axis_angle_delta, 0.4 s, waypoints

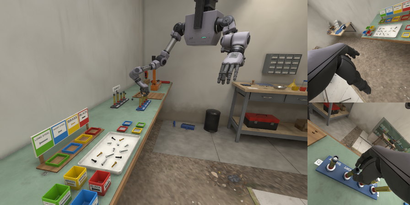R 400 -347 94, 0 0 -100, -46 89 0, 24, tips 15 27 125, 22 66 125, 5 66 125, -11 40 66, -27 38 59. L 592 425 353, 0 0 -100, -100 0 0, 96, tips 15 12 123, 26 -105 124, 5 -106 125, -16 -106 122, -40 -102 103. Base. Camera 1387 642 464, -72 -63 -31, -66 75 2

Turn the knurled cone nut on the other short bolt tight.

right position: 0.0 0.0 0.0; rotation: 0.20 0.27 -0.94 0.2; gripper: 1.3; thumb: 0.0 0.6 0.0; index: 0.0 -0.4 0.0; middle: 0.0 -0.6 0.0; ring: 0.0 0.0 0.0; little: 0.0 0.0 0.0
left position: 0.0 0.0 0.0
base: 0.0 0.0 0.0
